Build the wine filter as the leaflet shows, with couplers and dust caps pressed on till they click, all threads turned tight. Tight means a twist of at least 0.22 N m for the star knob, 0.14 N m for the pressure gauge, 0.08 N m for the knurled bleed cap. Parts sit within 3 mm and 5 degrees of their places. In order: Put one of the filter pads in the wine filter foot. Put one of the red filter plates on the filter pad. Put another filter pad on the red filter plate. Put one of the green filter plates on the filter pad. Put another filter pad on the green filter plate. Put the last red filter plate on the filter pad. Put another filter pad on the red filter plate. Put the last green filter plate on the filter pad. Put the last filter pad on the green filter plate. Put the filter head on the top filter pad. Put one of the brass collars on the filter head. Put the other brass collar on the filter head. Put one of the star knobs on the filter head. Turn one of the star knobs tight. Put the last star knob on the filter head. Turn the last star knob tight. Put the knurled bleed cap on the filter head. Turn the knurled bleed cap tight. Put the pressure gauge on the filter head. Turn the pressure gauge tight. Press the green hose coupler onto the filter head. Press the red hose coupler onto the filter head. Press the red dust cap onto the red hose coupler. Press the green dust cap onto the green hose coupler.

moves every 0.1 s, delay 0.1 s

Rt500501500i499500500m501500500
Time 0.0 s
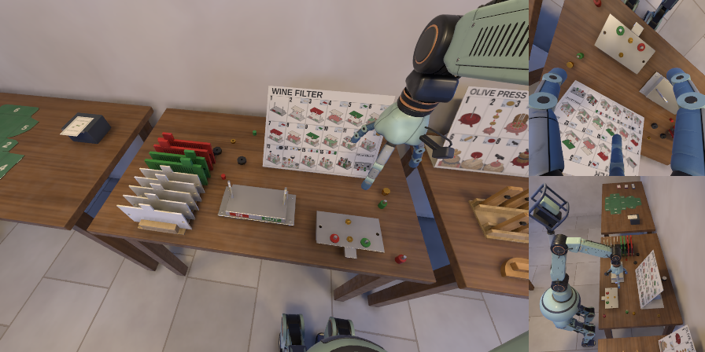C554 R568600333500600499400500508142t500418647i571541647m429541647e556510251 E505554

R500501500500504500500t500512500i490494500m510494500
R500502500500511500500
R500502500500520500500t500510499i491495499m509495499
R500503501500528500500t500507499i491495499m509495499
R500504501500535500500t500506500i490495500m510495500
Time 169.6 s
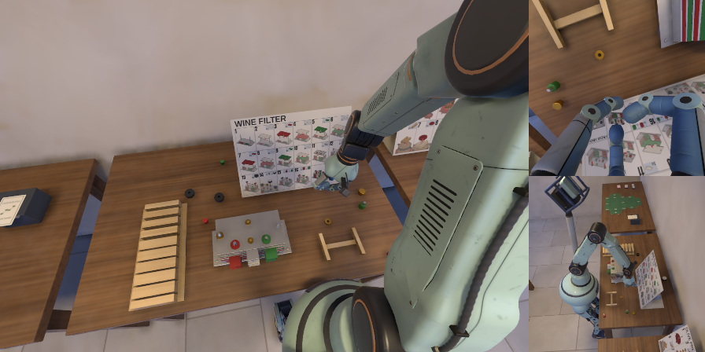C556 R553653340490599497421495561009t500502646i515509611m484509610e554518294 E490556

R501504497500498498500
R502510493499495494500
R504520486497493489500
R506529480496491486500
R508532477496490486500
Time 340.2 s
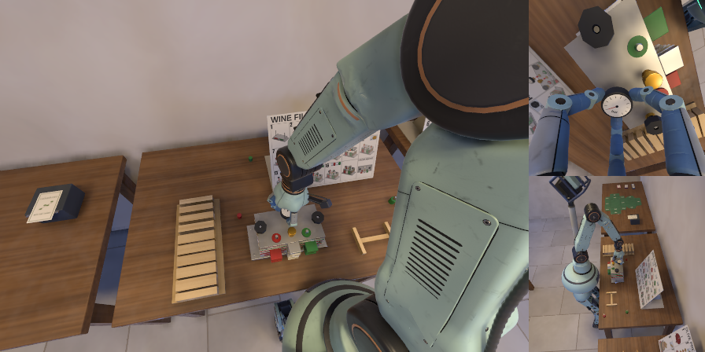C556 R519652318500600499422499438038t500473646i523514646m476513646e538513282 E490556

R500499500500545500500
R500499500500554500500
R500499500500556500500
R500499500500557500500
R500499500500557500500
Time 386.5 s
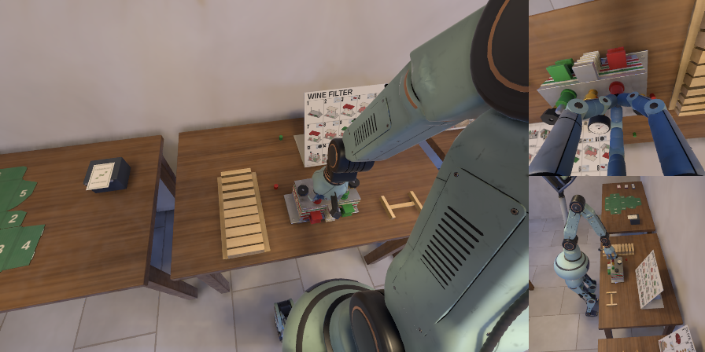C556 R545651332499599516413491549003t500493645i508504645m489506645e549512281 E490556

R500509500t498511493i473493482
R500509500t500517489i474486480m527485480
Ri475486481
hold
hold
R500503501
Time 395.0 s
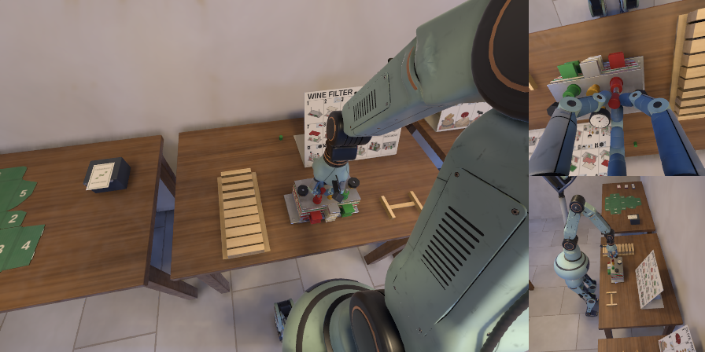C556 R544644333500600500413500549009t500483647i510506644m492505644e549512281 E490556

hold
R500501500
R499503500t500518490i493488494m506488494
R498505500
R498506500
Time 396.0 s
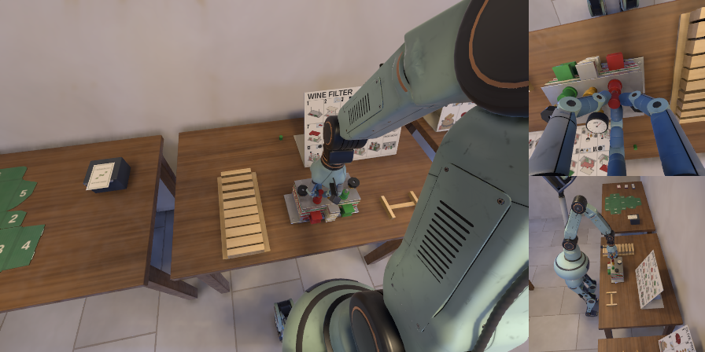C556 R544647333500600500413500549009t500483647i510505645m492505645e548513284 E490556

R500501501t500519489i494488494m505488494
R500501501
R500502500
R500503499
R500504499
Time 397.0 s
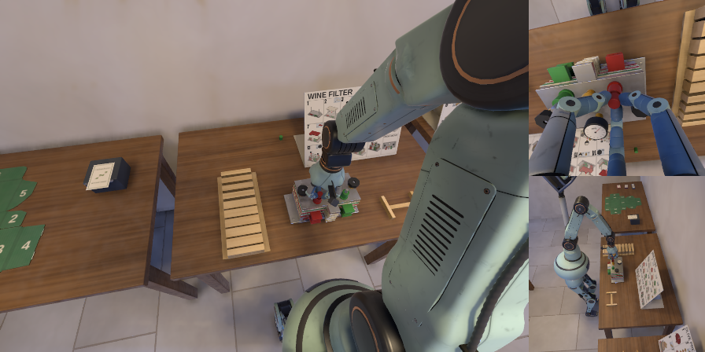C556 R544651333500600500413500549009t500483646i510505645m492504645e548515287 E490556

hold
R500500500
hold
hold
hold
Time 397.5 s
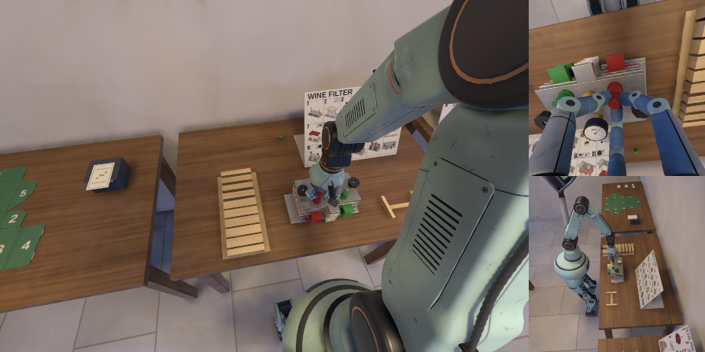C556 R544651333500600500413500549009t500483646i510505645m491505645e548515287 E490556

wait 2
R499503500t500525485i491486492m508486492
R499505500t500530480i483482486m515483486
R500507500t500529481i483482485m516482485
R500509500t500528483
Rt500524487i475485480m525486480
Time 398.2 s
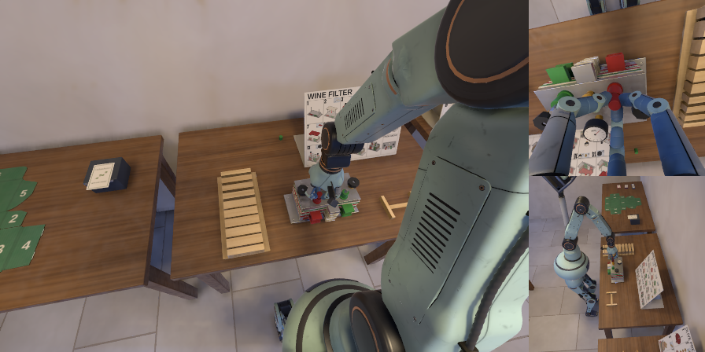C556 R544652334500600500413500549008t500484645i509505644m492505644e548515288 E490556

R499507499499500500500
R499507499
hold
R499506499500500500500i477485482m523485482
R499503499t500523488i479486484m521486483
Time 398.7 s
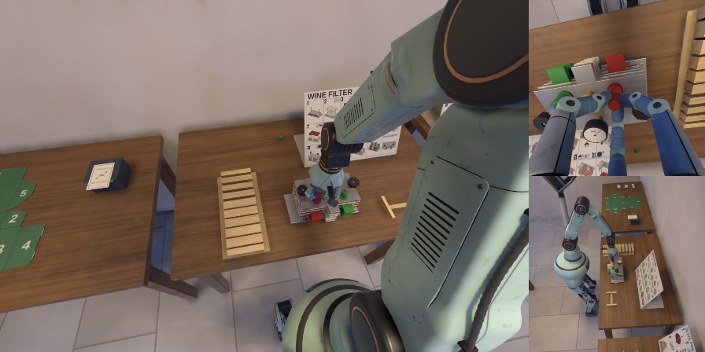C556 R544652333500600499413501549008t500484645i508506643m493506643e547515289 E490556

R499499499t500522489i480487485m520487485
R499499499t500521489i481487486
Rm519487485
Rt500520489
Ri482488487m519487486
hold
R499499500
Rt500520490m519488486
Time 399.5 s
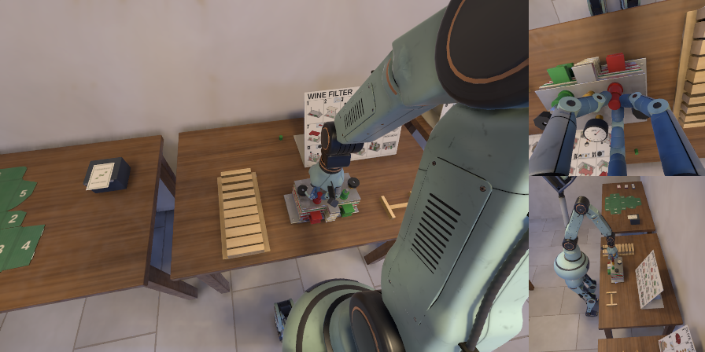C556 R544652333500600499413501549008t500483646i508507644m493506644e547515288 E490556

hold
Rt500519490
hold
R499499499
Rt500515493i486491491m514490490
Rt500505498i495497497m505497497
Rt500499500i501500500m499500500
Rt500497500i503501500m498501500
Rt500497500i503501500m498501500
hold
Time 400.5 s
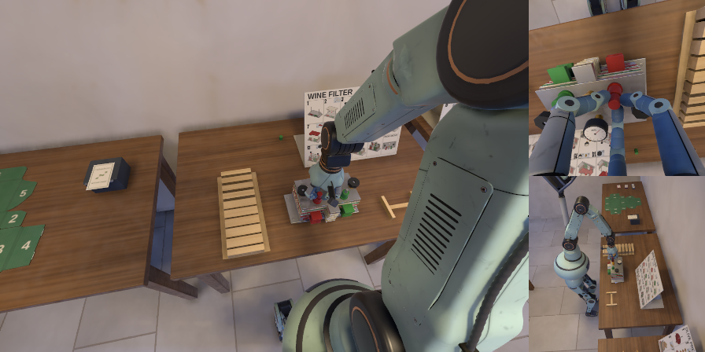C556 R544651333500600499413501549014t500480647i511508645m490507645e548515287 E490556

Ri501501500
Rt500501500
R500498501t500499500i504502500m495503500
R499487502500499500500t500498500i506502501m493503501
R497478507500498500500i506502502m493503501
R490483522500494499500i504502502m495502501
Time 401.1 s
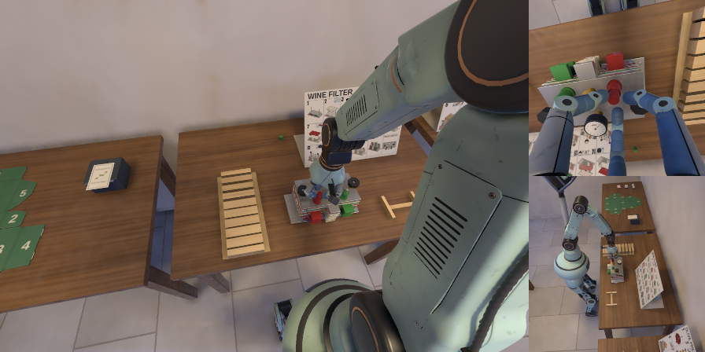C556 R543648334500600499413500548023t500478647i516510645m485510645e548514285 E490556

R483493537500489498500t500499500i503501501m497501501
R479498545501485497500
R480497543501482497500
R484497534501483498500m499500500
R488497526501487499500
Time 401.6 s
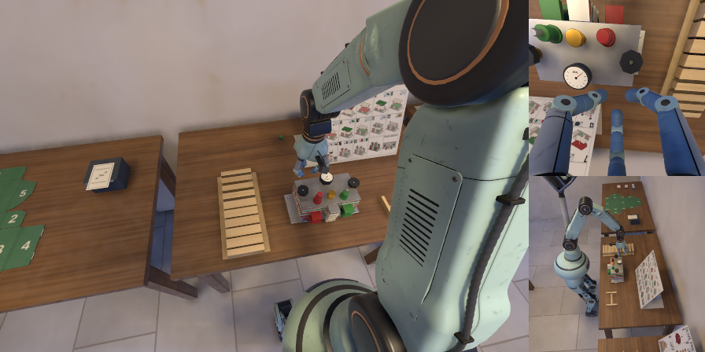C556 R534644354505600500403504525029t500477647i520511646m481511647e544518293 E490556

R494498514500494499500
hold
hold
hold
B501500500
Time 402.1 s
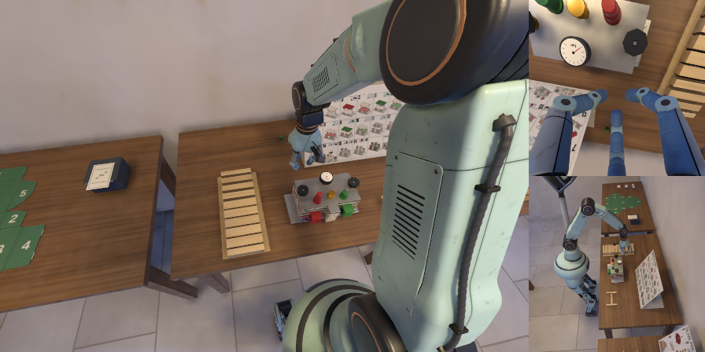C556 R532643359506600501402505517029t500477647i520511646m480511646e542521297 E490556

B509500500
B521501500
B528501500
B523501500
R500501500
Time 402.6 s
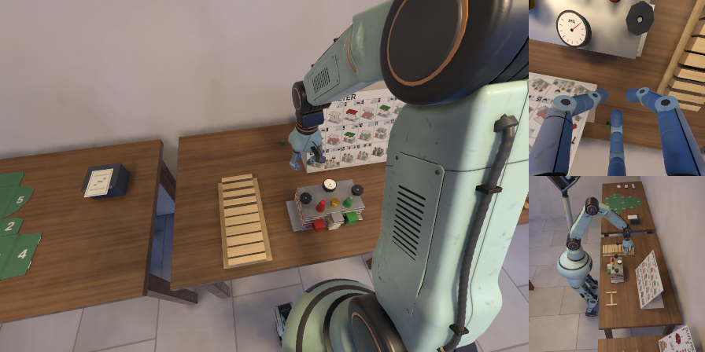C556 R532643359506600501402505517030t500477647i520511646m480511646e542520294 E490556

hold
hold
hold
hold
hold
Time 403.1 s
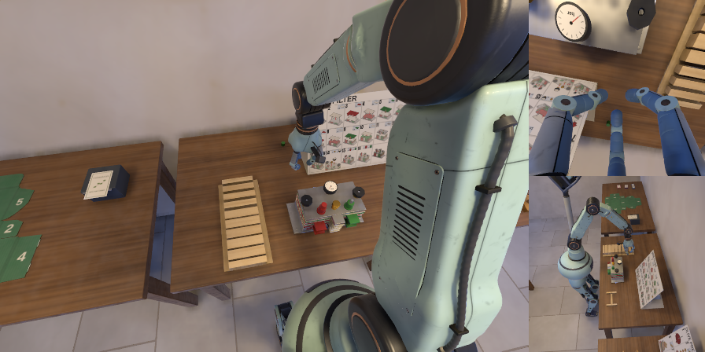C556 R532643359506600501402505517030t500477647i520511646m480511646e542521297 E490556

hold
R494501514498500500500
R488504531496500499500
R484512541496500499500
R483518543496500499500
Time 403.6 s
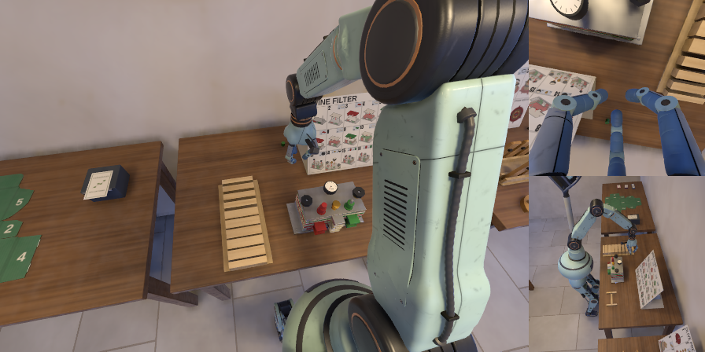C556 R528644368506600497402507517030t500477647i520511646m480511646e540525302 E490556

R483521543
R484522543499500500500
R486522544
R488522545502499500500
R492523545504499501500
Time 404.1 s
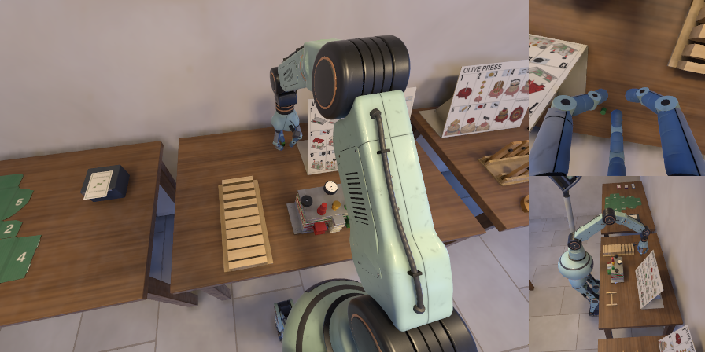C556 R520656392507599492402509516030t500477647i520511646m480511646e534547322 E490556

R496524544504500501500
R502526541505500501500
R507528539505500501500
R509525530504500501500
R508520520503500501500
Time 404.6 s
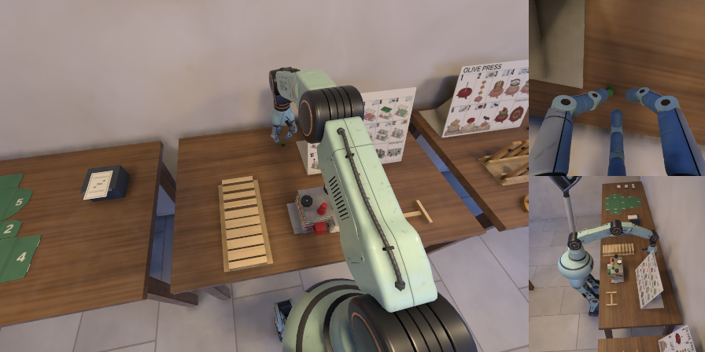C556 R520670414506600498402506516030t500477647i520511646m480511646e533574335 E490556

R504512510
hold
hold
hold
R502509501501501500500
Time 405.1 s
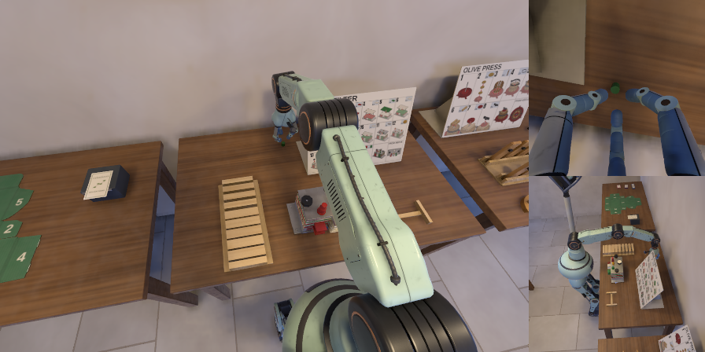C556 R521674418505600501401505516030t500477647i520511646m480511646e534583337 E490556

R503518502
R502520502
R502517502
R501515501
R501513500
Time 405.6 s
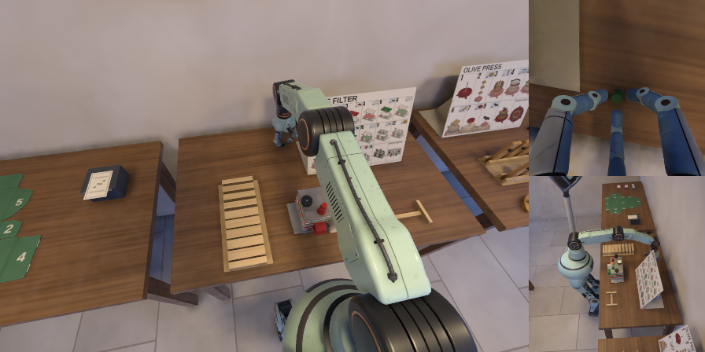C556 R522683419505600501402505517030t500477647i520511646m480511646e534588338 E490556

R500508500
hold
hold
Rt500505500i496498500m504498500
hold
Rt500505500i496498500m504498500
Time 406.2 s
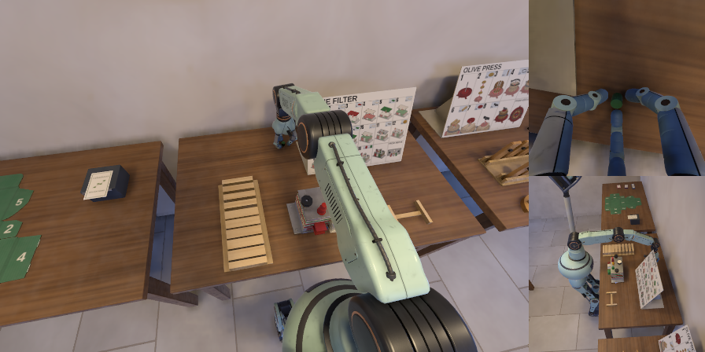C556 R522686419505600501402505517028t500478647i519511647m481511647e534591338 E490556

Rt500505500i496498500m504498500
Rt500505500i496498500m504498500
Rt500502500i498499500m502499500
Rt500504498i494497497m506497497
Rt500509495i488493493m512493493
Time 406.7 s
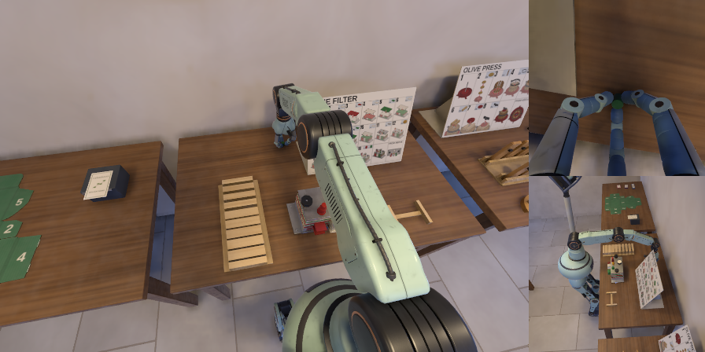C556 R522686419505600501402505517015t500485647i514508647m486508647e534591338 E490556

Rt500514493i482489489m518489489
Rt500513493
hold
Ri484492490
hold
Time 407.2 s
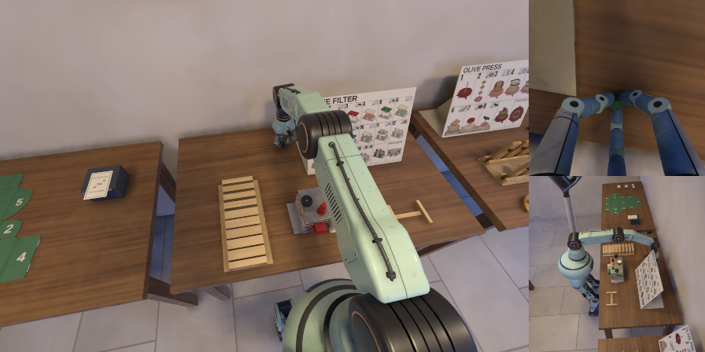C556 R522686419505600501402505517010t500487645i511506645m488507645e534591338 E490556

hold
hold
hold
R496488491499501500500
R492476481498503500500
R492468471497505500500
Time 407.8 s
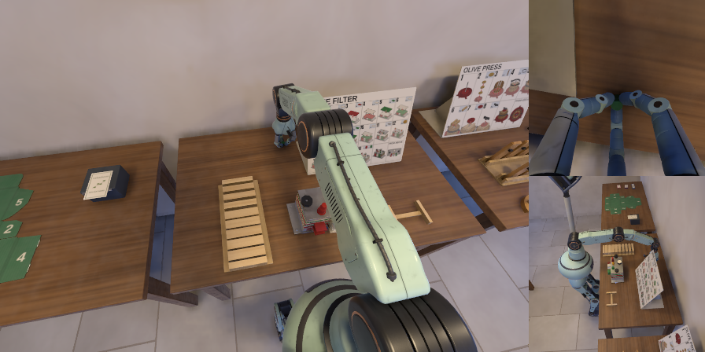C556 R522684417505600501402505518010t500487645i511506645m488507645e534588338 E490556

R495469463495505500500
R500469460496505500500
R506470460497505500500
R512470459497504500500
R517472459
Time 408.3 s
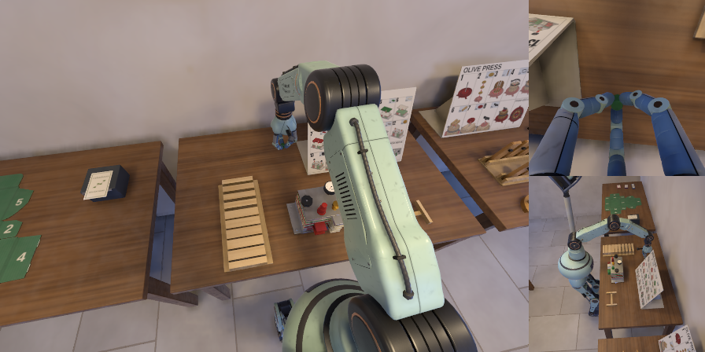C556 R520667398505600495404506526010t500487645i511506645m488507645e534558329 E490556

R521473460498501500500
R524475461
R526477462499501500500
R528478462500500500500
R529480462500499500500
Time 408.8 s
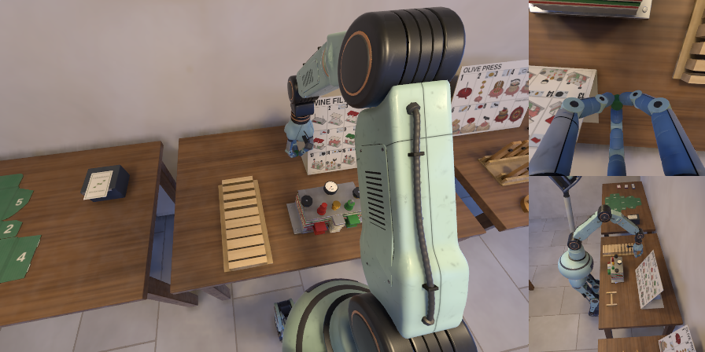C556 R532653376504600494405506529010t500487645i511506645m488507645e541535314 E490556

R530482462500498501500
R531483462501498501500
R531485462501498500500t500513493i484493491
R531488461501497500500
R531491461501497501500
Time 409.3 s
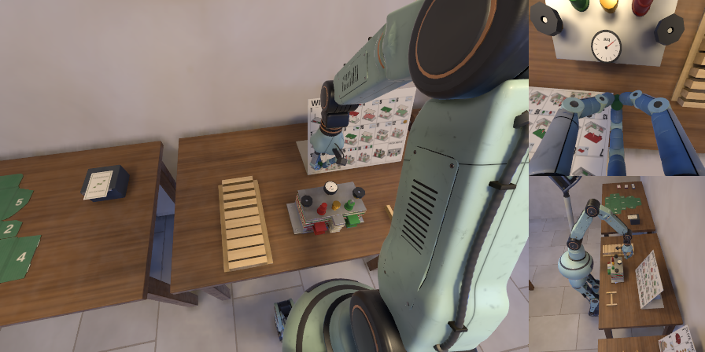C556 R549643355503600497404504526010t500487645i511506645m488507645e549519295 E490556

R532494460501496501500
R530497461501496500500
R526501464501496500500
R521505470501497500500
R515509479501498500500
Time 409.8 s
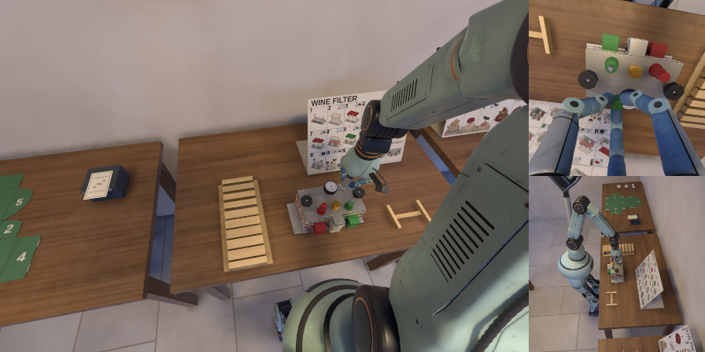C556 R565640334501600500402501519010t500488645i511507645m487507646e554511279 E490556

R509510488500498500500
R504507494
hold
hold
hold
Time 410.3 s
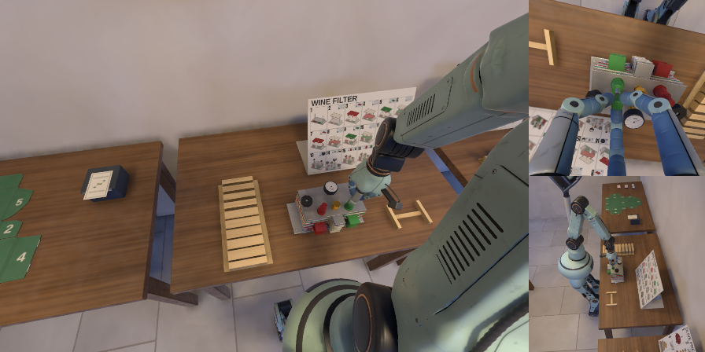C556 R569644327500600501401500517010t500488645i511507645m487507646e556511277 E490556

R500501500500500499500
R500503499
R500505498499500499500
R500505498499500499500
R500505499499500499500
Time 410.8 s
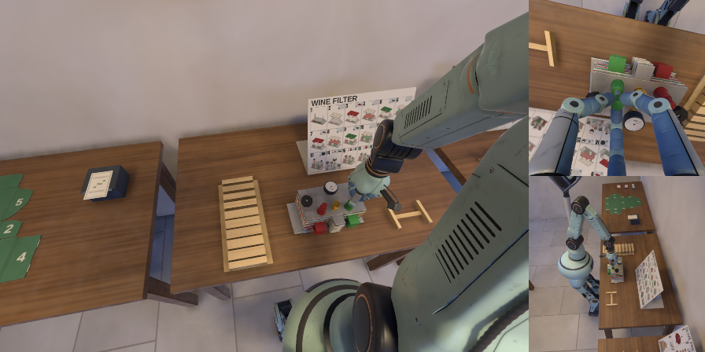C556 R569645326502600500401502517010t500488645i511507645m487507646e556511278 E490556

R500504500m518490489
R500503502
R499501502
R499501502
R499501502
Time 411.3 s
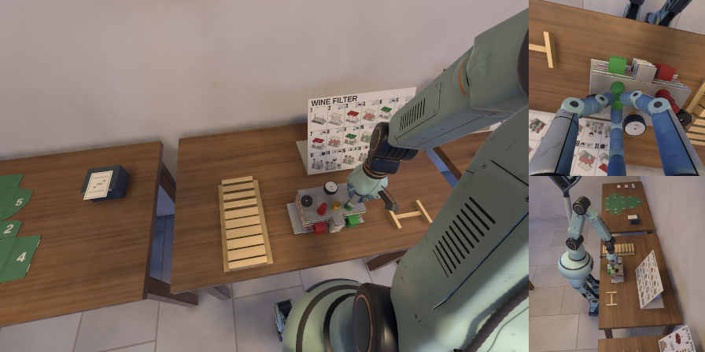C556 R569647327503600499401503517010t500488645i511507645m488507646e556512280 E490556

R500502501
R500502499
R500504499
R500505499
R500506500
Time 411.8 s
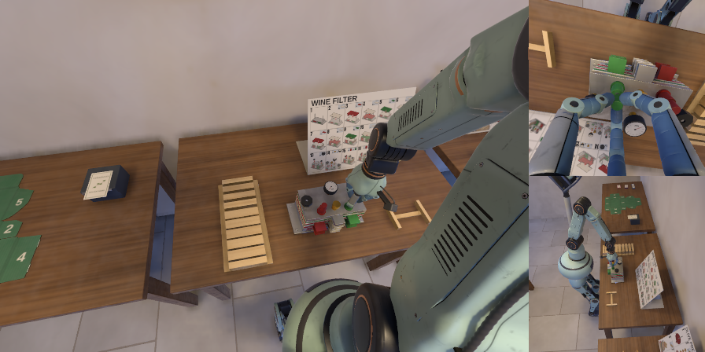C556 R569648327503600499401503517010t500488645i511507645m488507646e556512282 E490556

R500506500
R500505499
R500504499
R500500500
hold
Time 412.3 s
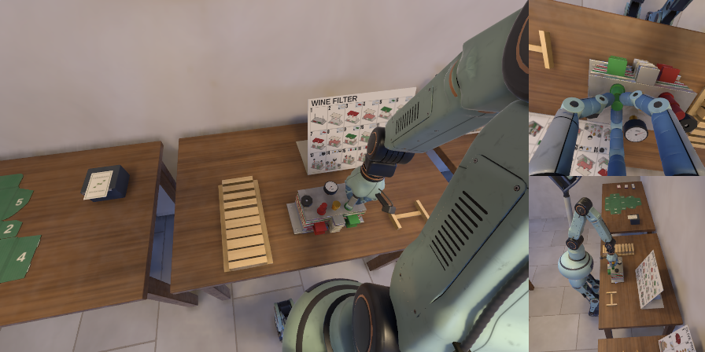C556 R569651327503600500401503517010t500488645i511506645m487507645e557513284 E490556

hold
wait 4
R500503500t499519489i477488484m526486481
R500505500t499521487i474486481m529484477
R500507500t499521487
R500509500t499521487
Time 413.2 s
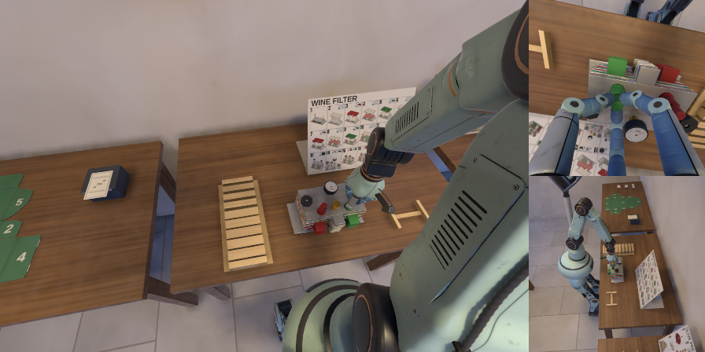C556 R569651327503600500401503517009t500488645i511506645m488507645e557513284 E490556

Rt499521487
Ri473485479m528484479
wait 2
R500502499t500520488i475487482m526485481
R500499499t500519489i476488484m525486483
R500499500t500518489i477488484m524486483
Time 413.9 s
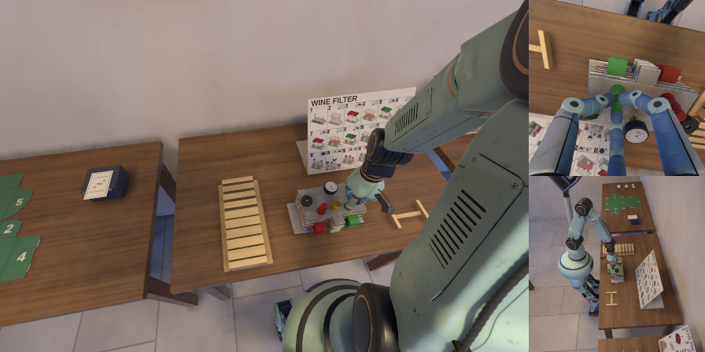C556 R569651327503600500401503517009t500488645i511505644m488507645e557513284 E490556

Rt500517490i478488485m524487484
Rm523487484
Rt500517491
hold
Rt500516491i479488486m522487485
R500499499
hold
Ri479489486
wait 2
Rt500508496i489494494m512493494
Rt500499500i500499500m501500500
Rt500498500i502501500m498501500
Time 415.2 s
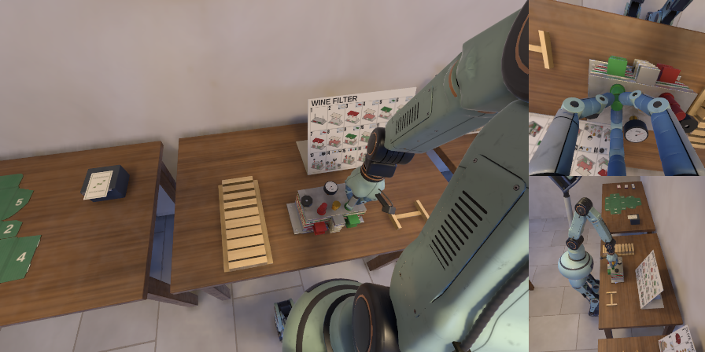C556 R569651327503600499401503517010t500487646i511506645m487507646e557513284 E490556

R500500500t500496500i503502500m497502500
Rm498501499
Ri502501500
Rt500498500i502501500m499501500
Rt500497501i503502501m499501501
R499493501t500487501i512507501m489506501
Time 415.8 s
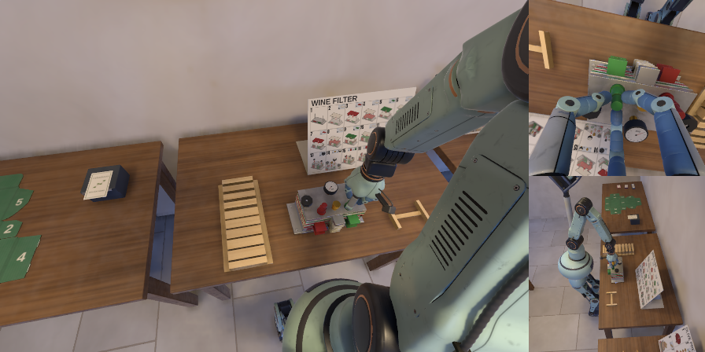C556 R569651327503600499401503517019t500482646i515508645m484509645e557513284 E490556

R497481503t500476501i521513501m479512501
R493472508t500479500i519512500
R487469514500500501500
R484469519
R484469521500500501500i502501500
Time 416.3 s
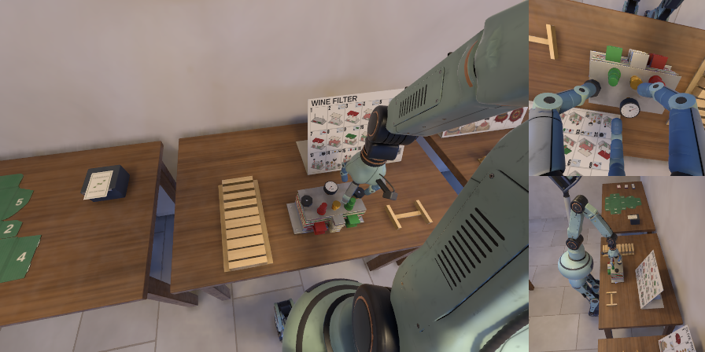C556 R565638332502600500401502517067t500458647i536521646m464521647e554510276 E490556

R485471519
R487475516500500502500
R491483511
R496492505
hold
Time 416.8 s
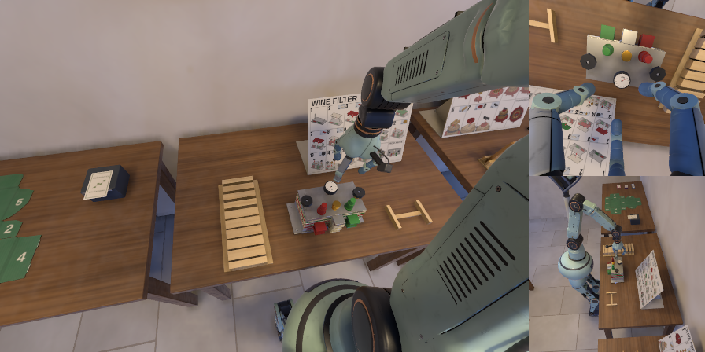C556 R558625340501600500401501517069t500457647i537521646m463521647e552509272 E490556

hold
hold
hold
hold
hold
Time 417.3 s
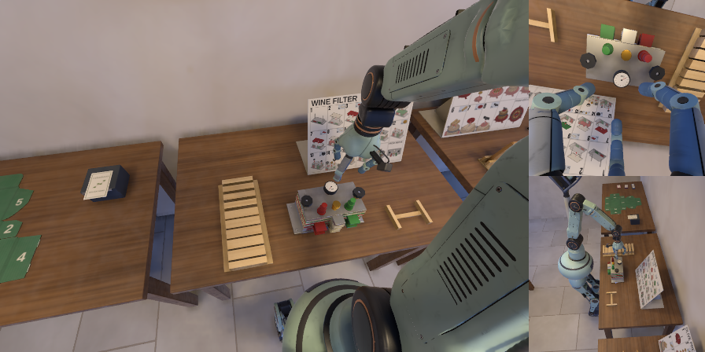C556 R558625340500600500401500517069t500457647i537521646m463521647e552509272 E490556

hold
hold
hold
hold
hold
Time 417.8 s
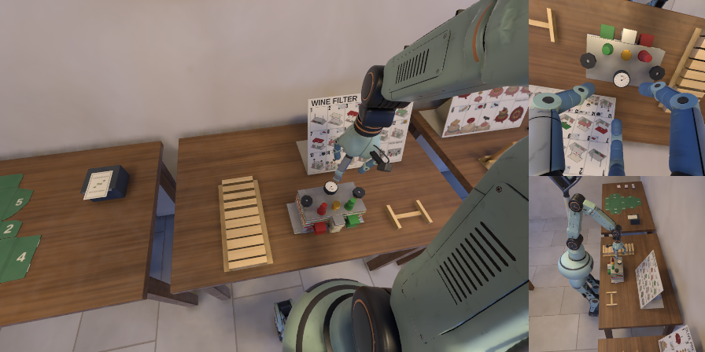C556 R558625340500600500401500517069t500457647i537521646m463521647e552509272 E490556

done
